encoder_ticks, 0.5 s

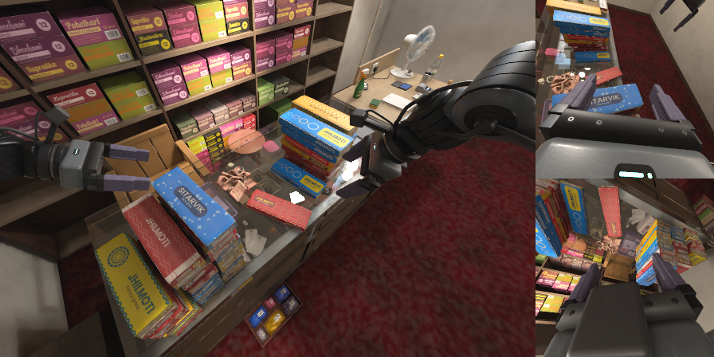R joints 119 36 -101 92 -68 24 -110, 573 -118 528, 22 38 -90, -97 14 -17, 94. L joints 26 82 0 110 -61 34 -102, 487 336 557, 44 -75 -49, -82 -56 11, 94. Torso joints 579. Base. Camera 235 13 888, 63 11 -77, 17 -99 0
3400,2458,902,3091,1269,2323,793,94,2344,2984,2043,3300,1358,2433,891,94,579,0,0,2048

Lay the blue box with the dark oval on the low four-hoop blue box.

3406,2361,913,3110,1293,2296,726,94,2553,2816,1810,2979,1343,2641,781,94,579,0,0,2048
